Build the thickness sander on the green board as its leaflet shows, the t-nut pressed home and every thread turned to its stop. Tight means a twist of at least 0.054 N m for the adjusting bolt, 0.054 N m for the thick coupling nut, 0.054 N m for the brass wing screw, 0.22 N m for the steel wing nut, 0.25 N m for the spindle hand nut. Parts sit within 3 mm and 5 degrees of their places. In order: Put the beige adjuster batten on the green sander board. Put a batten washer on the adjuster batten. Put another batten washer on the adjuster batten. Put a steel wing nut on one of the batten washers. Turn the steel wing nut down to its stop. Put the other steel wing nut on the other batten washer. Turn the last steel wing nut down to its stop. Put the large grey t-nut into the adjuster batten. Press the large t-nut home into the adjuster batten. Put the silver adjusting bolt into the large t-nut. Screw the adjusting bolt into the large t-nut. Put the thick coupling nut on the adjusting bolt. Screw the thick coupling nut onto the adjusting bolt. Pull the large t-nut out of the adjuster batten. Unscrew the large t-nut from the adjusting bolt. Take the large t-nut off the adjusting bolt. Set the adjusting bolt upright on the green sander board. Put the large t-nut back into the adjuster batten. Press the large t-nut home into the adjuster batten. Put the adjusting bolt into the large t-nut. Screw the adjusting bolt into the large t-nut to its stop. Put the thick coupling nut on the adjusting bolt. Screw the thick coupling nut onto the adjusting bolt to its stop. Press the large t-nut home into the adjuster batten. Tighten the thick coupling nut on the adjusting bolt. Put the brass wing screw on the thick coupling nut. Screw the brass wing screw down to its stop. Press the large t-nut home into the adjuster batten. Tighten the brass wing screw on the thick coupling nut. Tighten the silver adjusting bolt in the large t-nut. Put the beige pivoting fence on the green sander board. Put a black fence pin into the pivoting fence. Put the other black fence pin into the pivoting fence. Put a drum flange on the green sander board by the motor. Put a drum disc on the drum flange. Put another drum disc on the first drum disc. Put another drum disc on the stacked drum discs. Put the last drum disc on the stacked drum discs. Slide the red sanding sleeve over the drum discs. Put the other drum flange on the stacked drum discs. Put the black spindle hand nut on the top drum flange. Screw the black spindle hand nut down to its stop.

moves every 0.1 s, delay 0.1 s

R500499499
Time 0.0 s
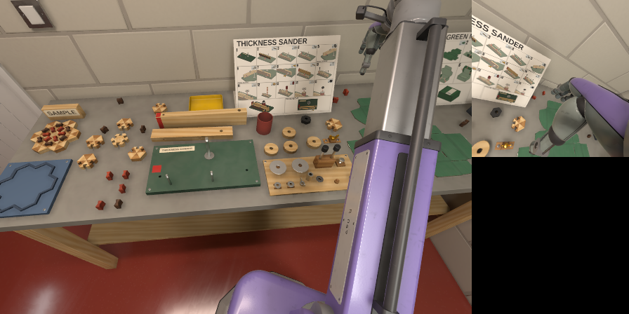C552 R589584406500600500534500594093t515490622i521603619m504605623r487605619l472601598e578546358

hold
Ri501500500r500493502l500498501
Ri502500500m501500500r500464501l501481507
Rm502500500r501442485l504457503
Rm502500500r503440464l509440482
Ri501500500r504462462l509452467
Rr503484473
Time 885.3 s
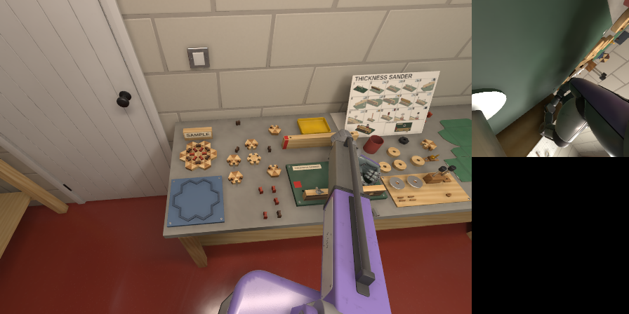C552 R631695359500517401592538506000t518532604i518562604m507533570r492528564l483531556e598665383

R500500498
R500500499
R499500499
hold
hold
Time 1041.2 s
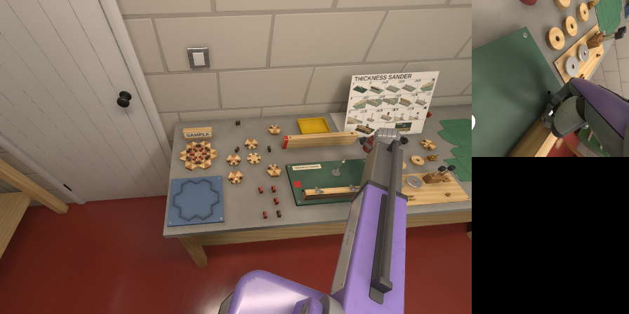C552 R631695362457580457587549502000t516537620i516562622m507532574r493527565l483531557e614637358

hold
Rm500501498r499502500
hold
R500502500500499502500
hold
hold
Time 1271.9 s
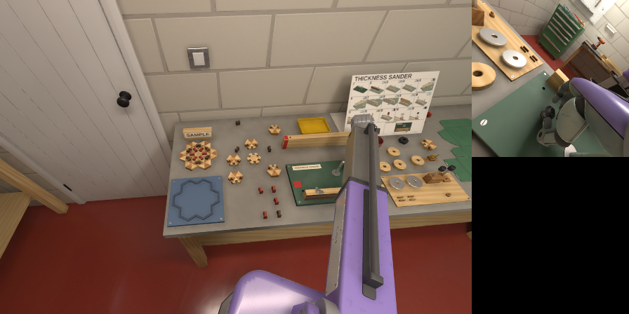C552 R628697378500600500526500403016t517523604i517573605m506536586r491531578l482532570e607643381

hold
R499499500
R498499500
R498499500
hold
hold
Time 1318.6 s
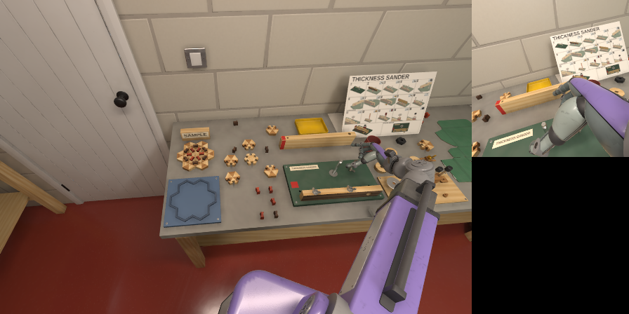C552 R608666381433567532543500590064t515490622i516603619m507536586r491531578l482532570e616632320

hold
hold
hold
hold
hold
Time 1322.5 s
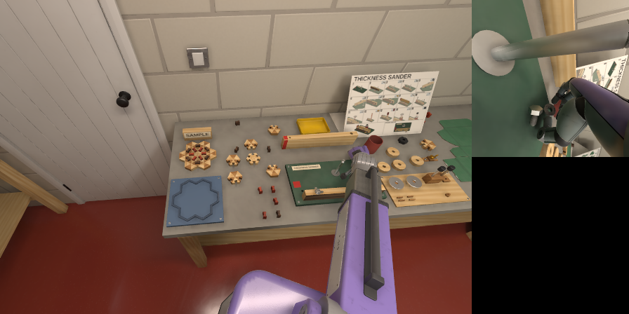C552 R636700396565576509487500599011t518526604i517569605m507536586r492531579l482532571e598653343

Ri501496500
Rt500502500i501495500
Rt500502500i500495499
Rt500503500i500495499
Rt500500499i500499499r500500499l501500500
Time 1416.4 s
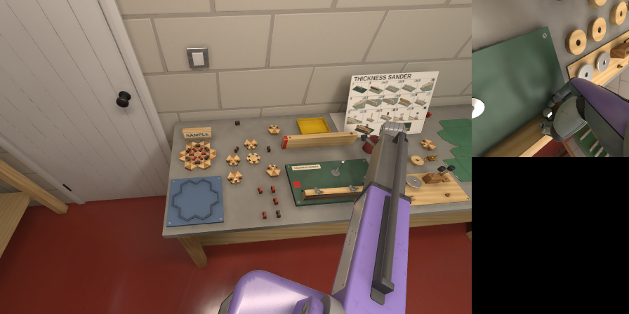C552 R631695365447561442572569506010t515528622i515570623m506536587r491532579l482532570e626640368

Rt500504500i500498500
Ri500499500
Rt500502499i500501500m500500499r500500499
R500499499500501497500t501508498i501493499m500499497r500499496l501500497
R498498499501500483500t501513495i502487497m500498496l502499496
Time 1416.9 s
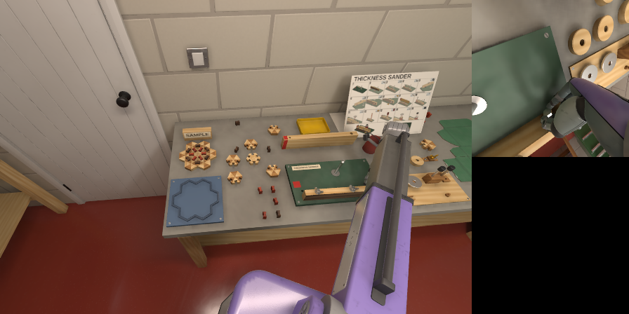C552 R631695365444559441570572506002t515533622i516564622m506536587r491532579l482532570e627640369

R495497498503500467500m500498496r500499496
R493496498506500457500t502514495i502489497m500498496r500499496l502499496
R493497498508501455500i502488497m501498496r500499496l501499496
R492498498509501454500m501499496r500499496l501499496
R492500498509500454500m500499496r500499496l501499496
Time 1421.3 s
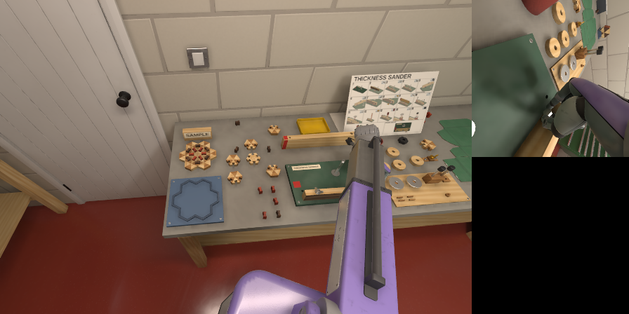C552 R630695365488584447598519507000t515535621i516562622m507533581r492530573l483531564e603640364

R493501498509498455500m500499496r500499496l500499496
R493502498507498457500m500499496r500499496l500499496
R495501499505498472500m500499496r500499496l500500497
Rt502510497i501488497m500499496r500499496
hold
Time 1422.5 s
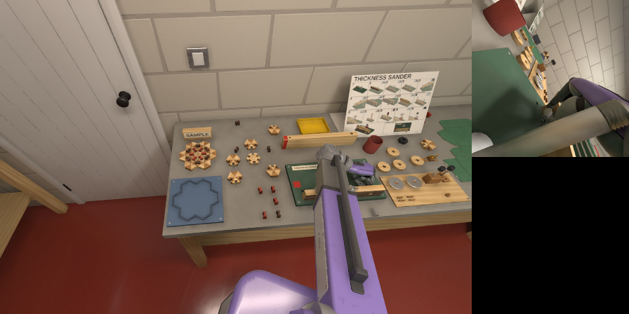C552 R629695365539582457592461508000t515535621i516564623m507532572r492528566l483531557e577656357

R509498501490500552500t500498500i499500500
R509499501491500553500t500494500i499504500m500500501r500500501l500500501
R509501501492500553500t500492500i499505500m500502507r500500503l500500502
R507500501495499543500t500494500r499503506l500500508
R504499500498499523500t500498500i500501500m500501504r499502508l500501507
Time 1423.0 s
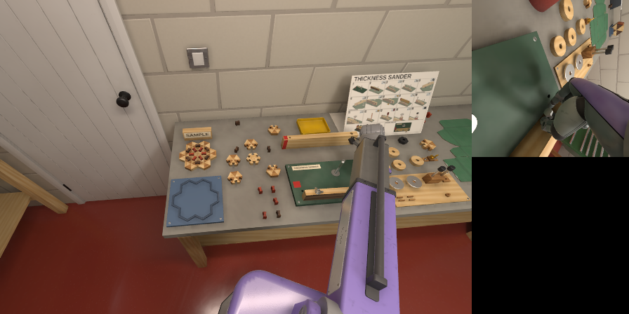C552 R630695365467576444589544507006t515529621i515568623m507532575r492528568l483531558e611639366

R501499499499500507500m500501506r500501505l500500504
Rr500501504l500500505
Rr500501503l499501506
Rm499501503
Rm499501502l500501502
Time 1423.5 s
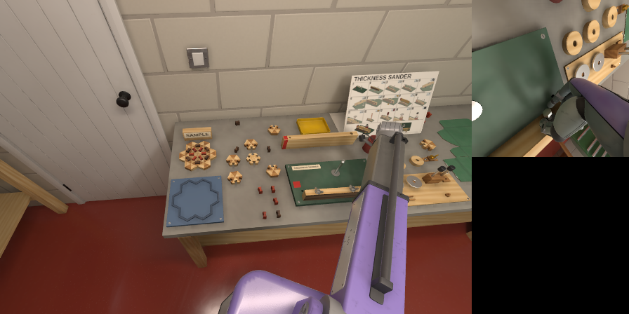C552 R631695365453566442579562507010t515526621i515569623m507534583r492531577l482531568e621639368

R500499499500500504500t500502500i500499500m499502503l500501502
R501499499499500512500t500504501i500496500m500502502
R502500500499501513500i500498500
R501500500500501508500t500504500i500497500
R500499499500500502500t500504500i500496500
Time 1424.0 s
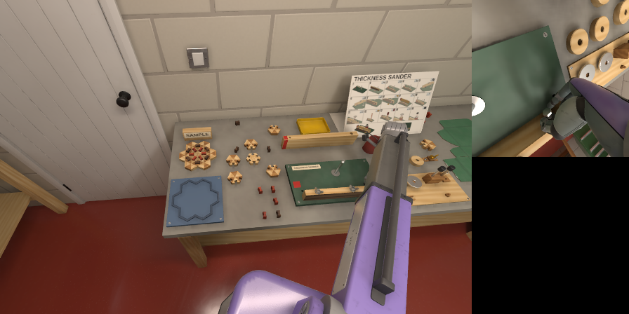C552 R631695365445560441571570506007t515529622i515566623m506536587r491531578l482532570e627640369

Rt500502500i500499500
R498498499501500490500t501506498i501494499m500499498r500500498l501500499
R496497499502500474500t501510496i501490498m500498496r500499496l501499496
R494496498504500461500t501514495i502486497m500498496l502499496
R493496498506501456500t502512496m500498496r500499496l502499496
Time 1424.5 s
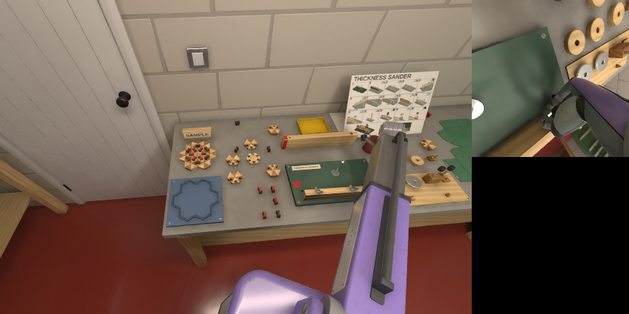C552 R631695365453567442579561506000t515534621i516562622m506535585r491531577l482532569e620639368

R492497498509501455500t502512496i502487497m500498496r500499496l502500496
R492499498510500454500i502488497m500498496r500499496l501499496
R492500498509499455500t501509497i501491498m501499496r500499496l501499496
R492501498508499454500t501507498i501494499m501499496r500499496l501499496
R493502499506498464500t501505499i501496499m500499496r500499496
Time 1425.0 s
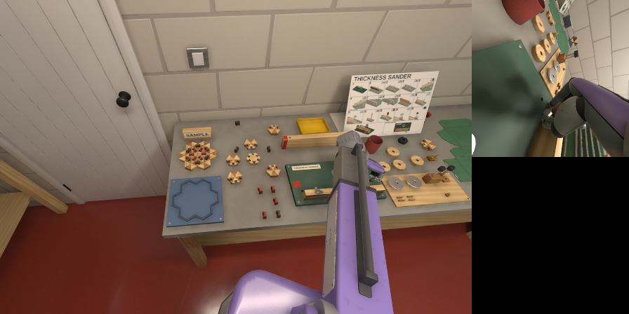C552 R630695365514587453599488508000t515535621i516561622m506533579r492529571l483530562e587647360

R496501499504498480500t501504499i501497499m500500497r500500497l500501500
Ri501495499m500501499r500501498l500501502
R500500500500500499500t501507498i501491498l500501502
R500500500t501508498i501490498m500500498r500500497l501500500
Rt502511496i502487497m500500497r500500496l500500499
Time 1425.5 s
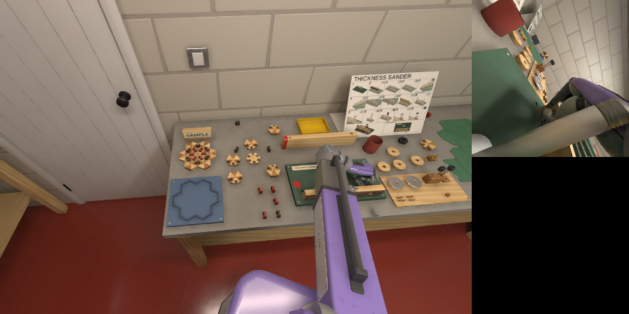C552 R629695365543580458590456508000t515535621i516563622m507533575r492529568l483531560e576657357

Rt501508497i501490498r500500497
Rt500503499i500497499m500500501r499500500
R500499499500500504500t500499500i500501500m500500502r500500502l500500502
R503498499497501521500t500499500i500501500m500500502
R507498500493501539500t500498500m500500501
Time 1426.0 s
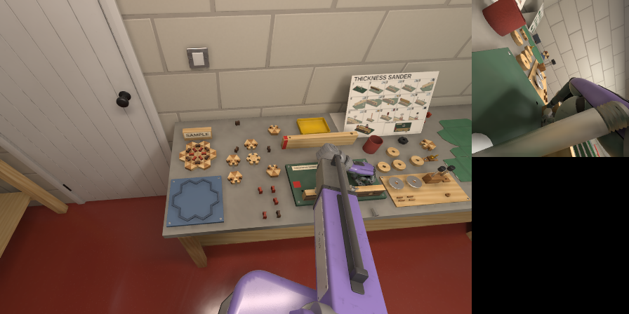C552 R629695364539581457591460508000t515535621i516565622m507533574r492529568l483531560e576657357

R510498501490501550500t500498500i500499500
R509499501490500552500t500496500i500502500
R508499501491499553500t500492500i500505500m500501503r500501503l500500502
R508500501493499551500m500502505r499501506l500501506
R506500500496500534500i500503500m499502506r499501507l500501505
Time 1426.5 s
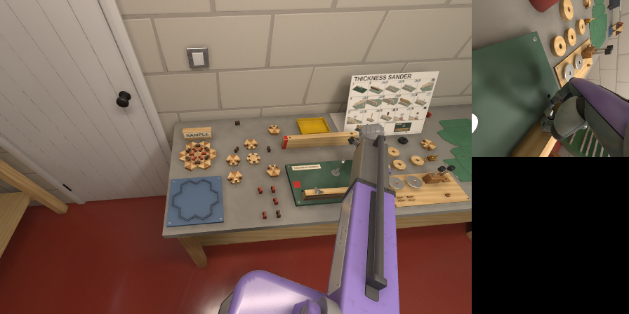C552 R630695365468576444590544508007t514528622i516568623m507533577r492530570l483531561e606639365

R503499499t501499500i499500500m499502505l500501507
R500499499500500503500r500501503
R500499499m500501503r500501502l500501502
R500499499500500500500m500501503l500501502
R500500499500500504500t500503500m500501504l500501502
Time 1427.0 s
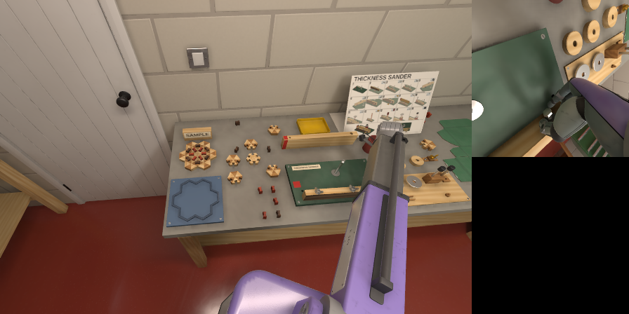C552 R631695365452566442578562507012t515526622i515569623m506536583r491531578l482532568e621639368

R501500499499500511500t500504500i501496500
R503501499499500513500i501493500
R502500499t500503500i500498500l500500501
Rt500503501i500498500
Ri500497500
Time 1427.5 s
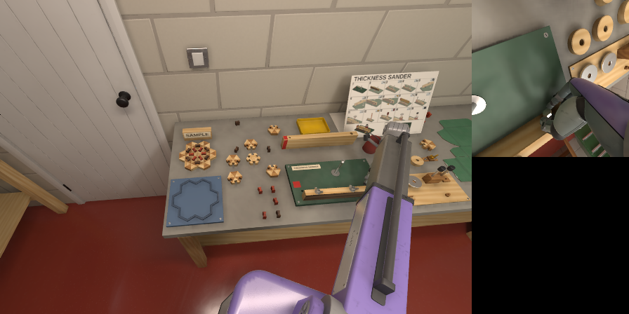C552 R631695365444559441569572506005t515530622i515565623m506537587r491531578l482532570e627640368

R498498499500501490500t500499500i500499500
R496497499502500474500t500505498i501494499m500499499r500500498l500500499
R494496498504500461500t501510497i502490498m500498496r500499496l501499497
R492496498506501456500t501513496i502486497m500498496l502499496
R492497498508501455500m500498496r500499496l502499496
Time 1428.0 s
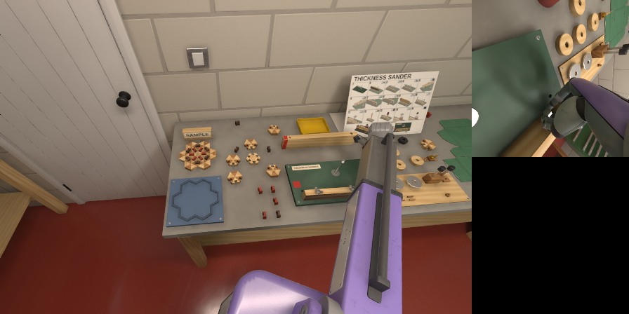C552 R630695365469577444591541507000t516534621i516562622m506535584r491531576l482532568e614639366

R492498498510500455500t501512496i502485496m500498496r500499496l502499496
R492499498510499454500t501511497i502487497m500499496r500499496l501499496
R492501498508498454500t501509497i502490498m500499496r500499496l501499496
R493501499506498463500t500507498i501493498m501499496r500499496l500500497
R496501499503499481500t500505499i500495499m501499496r500499496
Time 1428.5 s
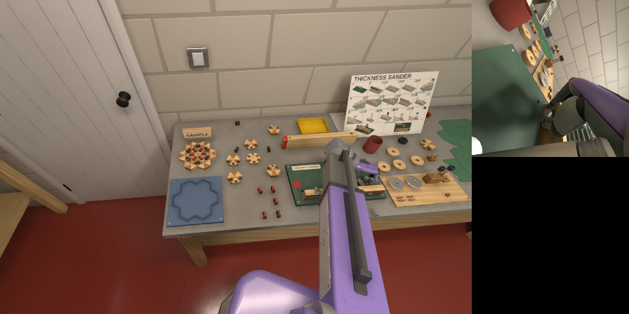C552 R630695364534583456593465508000t516534622i516561622m506533578r492529571l484530561e581651358

R498500500t500503499i500496499m500500497r500500496l500501500
R499500500500500499500t500502499i500496499m500501500r500501498l500501502
Rt500501499i500497499m500501503r500501501l500501504
Rt500502499l500500502
Rt500501500i500499500m500499500r500499500l500499500
R500499499500500504500t500500501i500499500m500499497r500499498l500500498
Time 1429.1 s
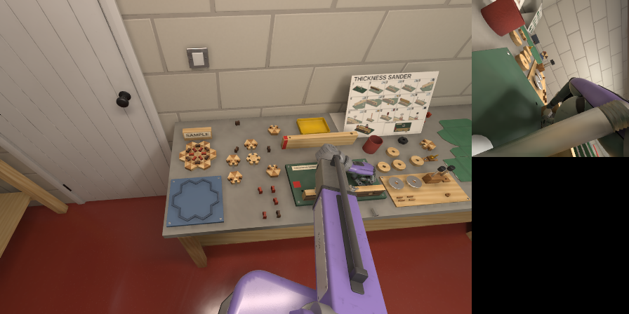C552 R629695365543580457590456507000t515534621i516563622m507533577r492530570l483531562e576658357

R503498499497501521500t500499500i500501500
R507498500493501539500
R509498501491501550500t500498500
R509499501490500553500t500496500i500502500
R509500501491499554500t500494500i499505500m500501503r500501503l500500503
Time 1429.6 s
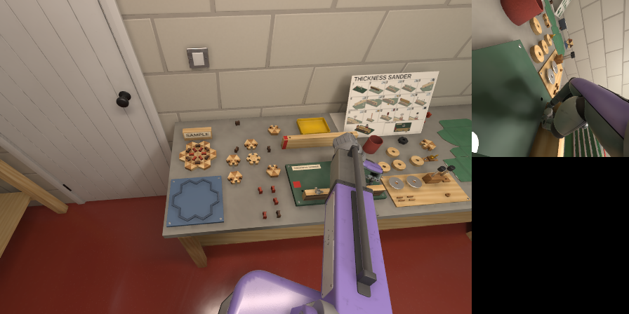C552 R630695364505587450600499508001t515533622i515565623m507532575r492529569l483531560e591645361

R508500501493499550500m500500505l500500505
R506499500496499533500i500502500m499500506l500500504
R502499499499500514500m499501506r499501503l500500505
Rm500501503r499501503l500500505
Rm500501503r500501503
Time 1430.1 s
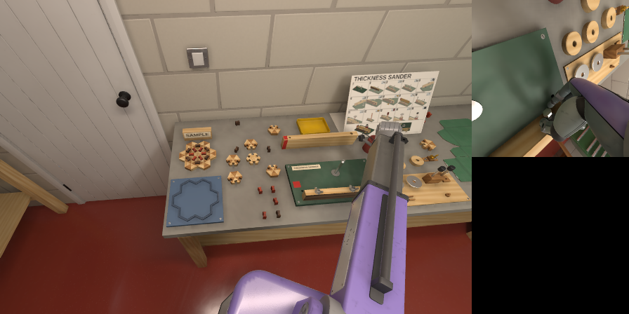C552 R631695365453567442579561507008t515527622i515569623m506533581r492530573l482531564e621639368

Rm500501503r500501503l500501502
Rl500501502
R501499499500500502500t500501500m500502503r500500502l500502503
R501500499499500508500t500504501i500497500
R502501500499500514500
R502501500499500511500t500504500i500496500
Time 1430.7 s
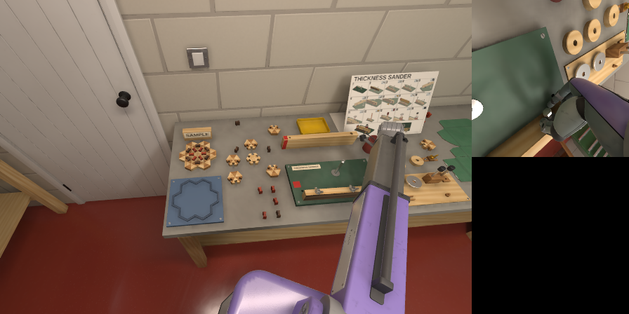C552 R631695365450564442576565506009t515528622i515568623m507535586r492531578l482532570e623639368

Rt500504500i500496500
Rt500502499i500499500r500500499
R499499499500500497500t501506498i501494499m500500498r500500498l501500499
R497498499502500482500t501511496i502489498m500498496r500499496l501499496
R495496498503500467500t501514496i502486497m500498496r500499496
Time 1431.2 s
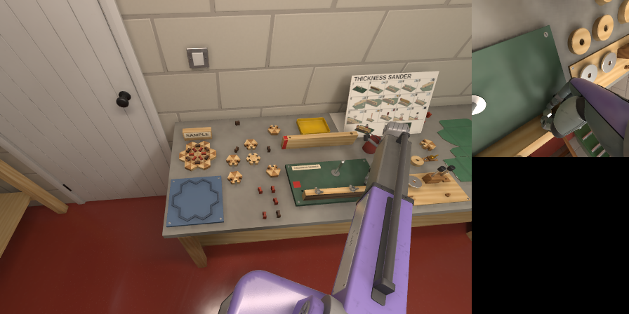C552 R631695365445559441570571506001t515533622i516564622m507536587r492531578l482532570e627640369

R493495498505501457500t501514495i501489497m500498496r500499496l502499496
R493496498507501455500i502488497m500498496r500499496l502500496
R492498498509500454500t502511497i502490498m500498496r500499496l501500496
R492499497510499455500t502511496i502488497m500499496r500499496l501499496
R493500498509499455500m500499496r500499496l500499496
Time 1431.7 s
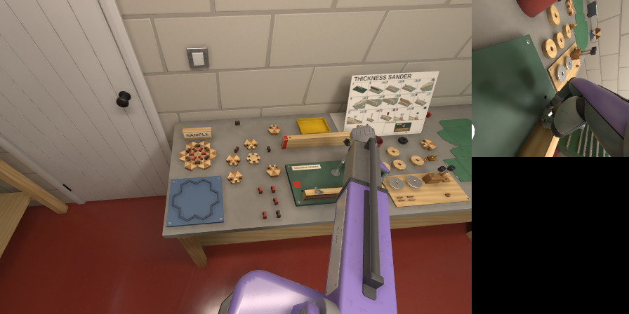C552 R630695365494586448599511508000t515535621i516562622m507533580r492530573l484531563e596642362

R493501498508499457500t502509497i501490498m500499496r500499496l500500496
R495501499505499471500t501507498i501492498m500499496r500499496
Rt501508498m500500497r500499496
Rt501507498i501493498r500500497
Rt501506498i500494499m500501499l501500501
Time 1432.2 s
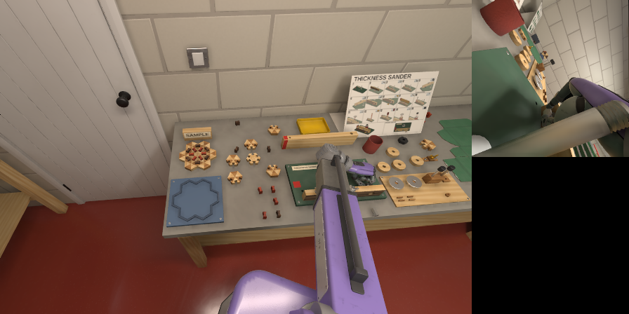C552 R629695364543580458590456507000t515535622i516562622m507531574r492528567l483531558e576657357

Rt501505499i500496499m500501501r500501499l500500503
Rt500502499i500498499m500500501l500500501
Rt500499500i501499500m500499500r500499500l500500499
R502499500498500511500i501499500r500499500l500500499
R505498500495501531500t500499500i501500500
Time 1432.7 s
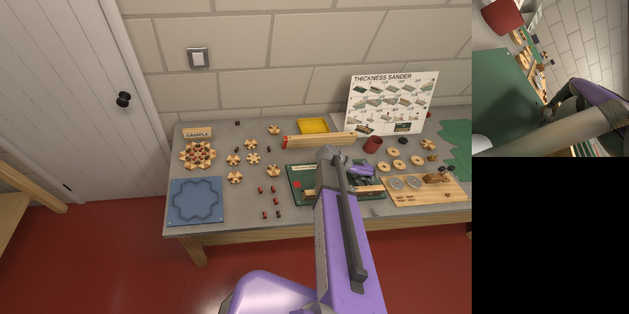C552 R629695364543580458590456507000t515534622i516564622m507532574r492529566l483531558e576657357

R508498500492501546500t500499500i500499500
R509498501490500552500t500498500i499500500
R509499501490499553500t500495500i499504500m500500501l500500501
R509500501492499553500t500493500i499505500m500500504r499502505l500501504
R507500501495499543500m500503509r499501506l500500508
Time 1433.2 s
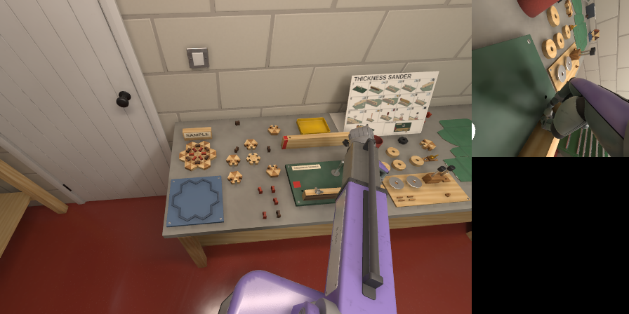C552 R630695364482582446596527508002t515531622i516566623m507531574r492528567l483531558e603640364

R504500500498500523500t500497500i500501500l500500505
Rr500500504l500501507
Ri500499500m500501503r500501503l500501506
R500499499m500501503r500501503l500501506
R500499499500500500500m500501503r500501502l500501502
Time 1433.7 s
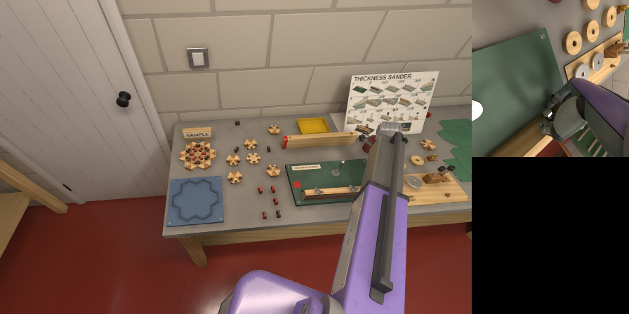C552 R631695365453567442579561507010t515526622i515569623m507534583r492529575l482532567e621639367

Rm499502503r500501501l500501502
R501500499499500505500t500503500i500495499
R502501499499500512500t500505500i500494499l500500502
R502501499499500513500
Rt500504500i500500501
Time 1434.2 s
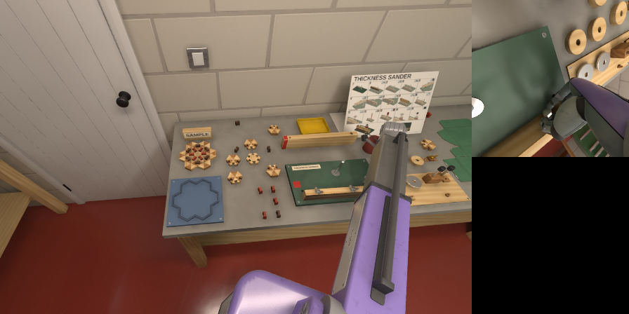C552 R631695365447561442572569506005t515529622i516564622m506536587r491531578l482532570e624640368

Rt500504500
R500499499
R499498499501500491500i500497499
R497497499502500475500t500503499
R494496498504501461500t501508498i501493499m501499497r500499497l501500498
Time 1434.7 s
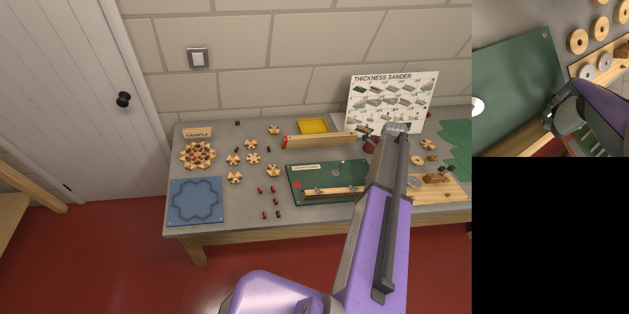C552 R631695365449564442575566506002t515533622i516563622m506536587r491531578l482532570e626640368

R492496498506501456500t501513496i501489498m501498496r500499496l501499496
R492497498508501455500t502512495i502488497m500498496r500499496l502499496
R493499498509500455500t501513495i502486496m500498496r500499496l502499496
R492500498510499454500t502511496i502489497m500498496r500499496l502500496
R492501498509498454500t502512496i502488497m500499496r500499496l501499496
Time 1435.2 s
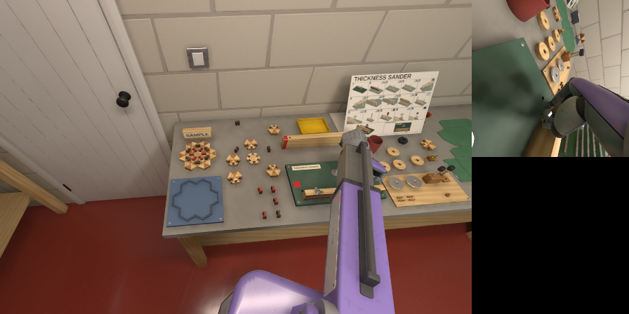C552 R630695364507587451600496508000t515535621i516562622m506534581r492530574l483531565e593643361

R494501499506498464500t502513496i502487497m500499496r500499496l501499496
R497501500503499480500m500499496r500499496l500499496
Ri502486496m500499496r500499496
Rt501510497i501490498m500499496r500499496
Rt502508498i501493499m500499496r500500496l500501499
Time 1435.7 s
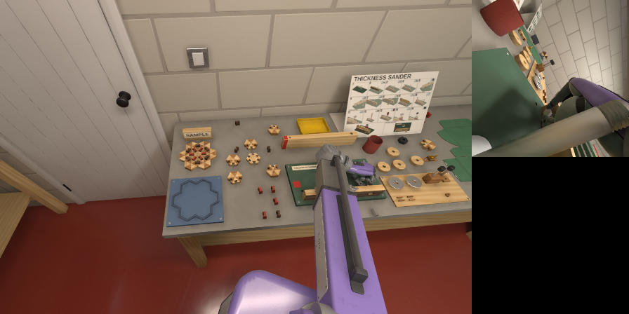C552 R629695365543580458589456507000t515535622i516562622m507532575r492528569l484530559e576658357

Rt501505499i501495499m500500498r500500498
R500500499t500502500i500498500m500500501r500500501
R501500499499500504500t500500499i500499500m500501502l500499501
R504499499497501521500t500499499i500501500m500500502l500499501
R507498500493501539500m500500501
R509497500491501550500t500498500
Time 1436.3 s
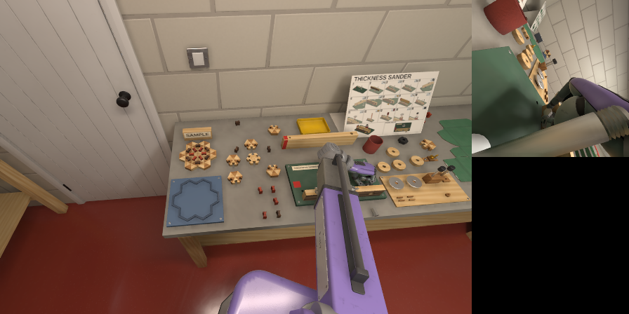C552 R630695364534583456594466508000t515534622i516564622m507532575r492528568l483530558e579654358

R509499501490500553500t500497500i499502500
R508500501491499554500t500493500i499506500m500501503r500501503l500500502
R508501501493499550500t500493500i499506500r500502505l500501505
R506499500496500534500t501496500i500503500m500501503r499502507l499502509
Rm500501503r499502506l499502508
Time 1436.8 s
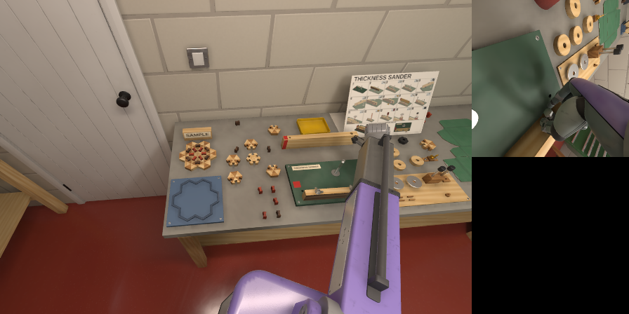C552 R630695365462573443586551507009t514527622i515569623m507533577r492529571l483530561e615639366

R499499499500500503500i500499500m500501503r500501503l500501504
Rm500501503r500501502l500501502
Rm500501503l500501502
R501500499500500504500t500503501i500498500m500502506l500501503
R502500499499500511500t500504500i501494499
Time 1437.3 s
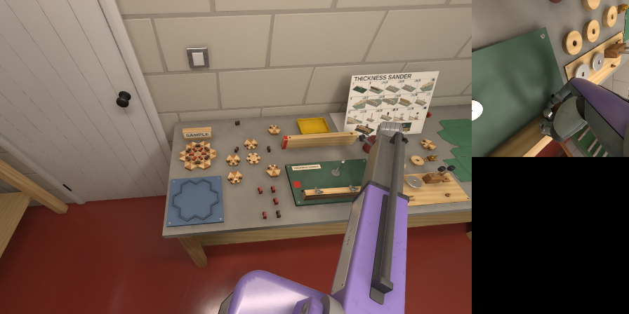C552 R631695365453567442579562507011t515526622i515569623m507534582r491531577l482532568e621639367

R502500499499500513500t500504500i501494499
R501500499499500508500t500505500
Ri500503500
Rt500499500i500505501
R499498499501500490500t500503498i500499500m500500499r500500498l501500500
